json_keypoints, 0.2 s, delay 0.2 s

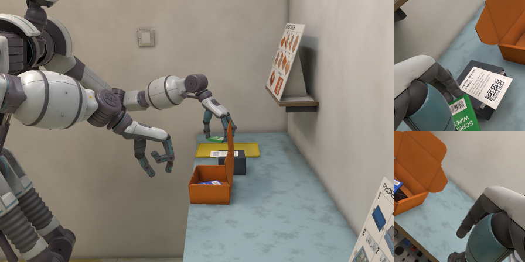R 527 -364 954, 17 1 -99, 97 16 17, 16, tips 22 33 153, 23 84 155, 9 54 93. L 749 238 889, 1 0 -100, -81 59 0, 72, tips 21 -9 153, 30 -101 155, 6 -102 155. Base. Camera 605 -1655 1388, 3 97 -24, 100 -4 -3
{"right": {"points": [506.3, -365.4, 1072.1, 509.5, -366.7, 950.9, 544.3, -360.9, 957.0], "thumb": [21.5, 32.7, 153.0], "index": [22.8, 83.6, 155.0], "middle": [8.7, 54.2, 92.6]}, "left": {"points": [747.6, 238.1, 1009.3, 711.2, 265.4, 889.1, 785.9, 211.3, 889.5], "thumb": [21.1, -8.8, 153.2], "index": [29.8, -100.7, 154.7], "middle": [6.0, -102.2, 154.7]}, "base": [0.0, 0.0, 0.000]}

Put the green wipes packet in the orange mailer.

{"right": {"points": [506.2, -365.5, 1072.1, 509.4, -366.8, 950.8, 544.3, -360.9, 957.0], "thumb": [21.4, 32.5, 153.0], "index": [22.7, 83.8, 155.0], "middle": [8.7, 54.2, 92.7]}, "left": {"points": [704.2, 149.0, 1017.5, 677.9, 176.3, 897.2, 731.7, 120.1, 897.9], "thumb": [21.3, -13.7, 153.3], "index": [29.7, -97.0, 154.6], "middle": [6.0, -100.9, 154.6]}, "base": [0.0, -0.1, 0.000]}
